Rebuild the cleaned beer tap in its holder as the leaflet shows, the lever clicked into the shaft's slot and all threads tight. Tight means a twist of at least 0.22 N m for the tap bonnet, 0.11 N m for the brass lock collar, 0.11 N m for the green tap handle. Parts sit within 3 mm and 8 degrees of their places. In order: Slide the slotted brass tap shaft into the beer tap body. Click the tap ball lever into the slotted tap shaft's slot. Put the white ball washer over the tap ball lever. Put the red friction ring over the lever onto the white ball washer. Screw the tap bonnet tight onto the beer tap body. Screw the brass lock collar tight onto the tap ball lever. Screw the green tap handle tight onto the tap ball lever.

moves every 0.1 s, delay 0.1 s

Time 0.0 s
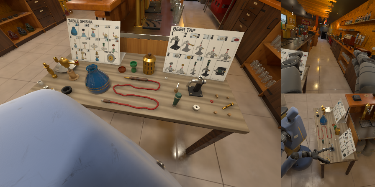C551 R666510304534507594593485467152t500408677i515590678m485590678e669562139 E551551

R498498500
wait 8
Rt500501500i500499500m500499500
R498497501t500509500i500491500m500491500
R498495501t500512500i500488500m500488500
Rt500511499i500489499m500489499
Rt500508499i500490499m500490499
Rt500507500i500489500m500489500
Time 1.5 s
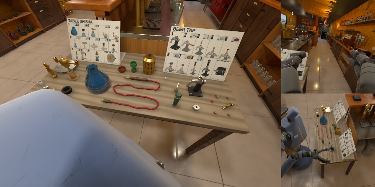C551 R666509304534507594593485467134t500421677i515577678m485577678e669562140 E551551

Rt500506500i500488500m500488500
Rt500506500i500488500m500488500
R498498500t500507500i500488500m500488500
Rt500508500i500488500m500488500
